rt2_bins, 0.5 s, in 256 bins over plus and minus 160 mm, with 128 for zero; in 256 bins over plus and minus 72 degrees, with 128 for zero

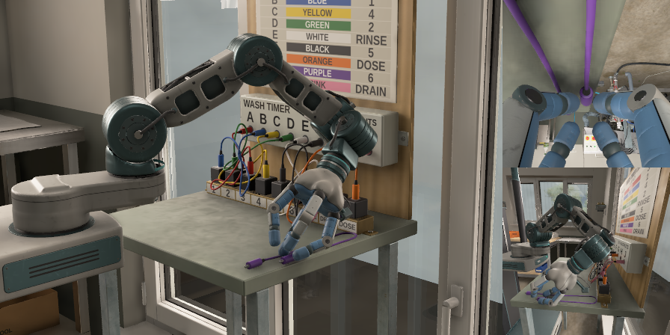R 366 -313 34, -73 -4 -68, -44 -74 52, 27, tips 0 -23 158, 24 0 157, 0 23 158, -24 0 158. Base. Camera -643 -1367 523, 64 73 -23, 75 -66 -2

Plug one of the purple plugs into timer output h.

0 130 131 125 128 129 128 212 128 128 128 128 128 128 128 128 128 128 128 128 128 128 128
